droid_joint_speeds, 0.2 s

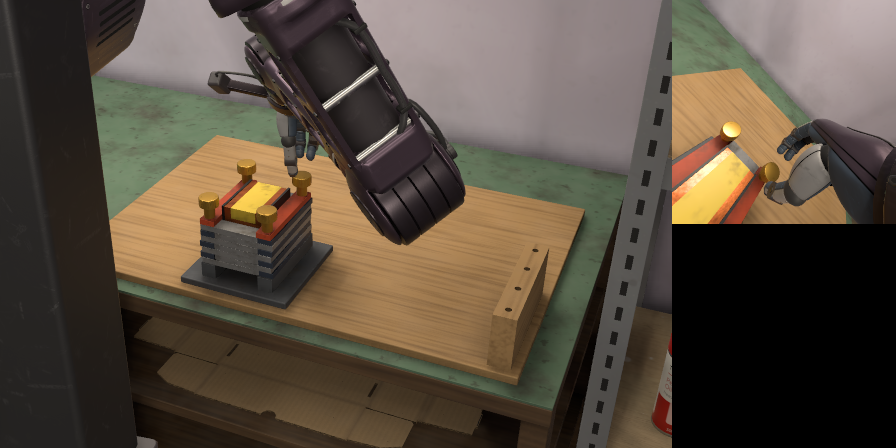R joints 10 30 -37 117 4 -79 48, 430 -124 157, 0 0 -100, 100 -6 0, 36, tips 12 15 104, 19 64 105, 5 64 105, -9 34 56, -18 33 50. Torso joints 854. Base. Camera -607 -414 700, 84 19 -51, 23 -97 1

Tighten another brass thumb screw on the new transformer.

[0.07, 0.41, -0.14, 0.16, 0.55, 0.40, -0.45, 0.55, 0.000, 0.000, 0.000, 0.000, 0.000, 0.000, 0.000, 0.000, 0.000, 0.000, 0.000, 0.000, 0.000, 0.000, 0.000, -0.001, 0.000, 0.000, 0.00]
